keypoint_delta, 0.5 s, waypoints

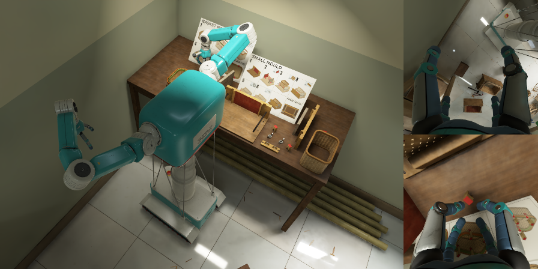R 96 1362 1610, 0 100 0, 15 0 99, 33, tips 0 -24 123, 23 0 123, 0 23 123, -23 0 123. L -491 1167 819, 0 100 0, 58 0 81, 126, tips 0 73 123, 73 0 123, 0 -73 123, -73 0 123. Base. Camera 1461, 5 80 60, 100 -6 0

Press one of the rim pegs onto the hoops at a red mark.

R499542494500500495501500504t500500500i501500500m500501500r500500500 L500500500i500500500 B500500500
